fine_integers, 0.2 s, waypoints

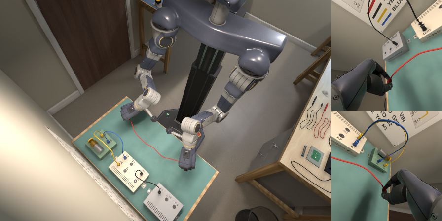R 407 -197 927, -13 -28 -95, 90 -44 1, 0, tips 15 37 125, 16 60 126, 7 44 67, -10 42 60, -21 40 54. L 445 204 928, -7 30 -95, -97 -26 -1, 2, tips 15 -33 124, 16 -56 126, 6 -44 68, -10 -42 60, -21 -41 54. Base. Camera 704 167 1819, -45 -22 -87, -56 82 8
40750,-19693,92741,25001,15599,-3836,0,1489,3683,12456,1583,5963,12583,665,4403,6736,-977,4155,5983,-2123,4020,5403,44484,20381,92792,-23202,17808,3564,202,1497,-3302,12444,1595,-5601,12605,634,-4407,6768,-992,-4160,5965,-2143,-4055,5395,0,0,0

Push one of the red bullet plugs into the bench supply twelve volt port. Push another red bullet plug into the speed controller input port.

44065,-17067,94719,26314,14989,-2356,53,1594,4354,12269,1682,5345,12474,663,4443,6736,-1030,4194,5963,-2085,4017,5410,47209,20883,94681,-24533,17477,2231,0,1618,-3777,12309,1701,-4986,12378,633,-4405,6775,-999,-4150,5894,-2102,-4059,5395,-27,18,0
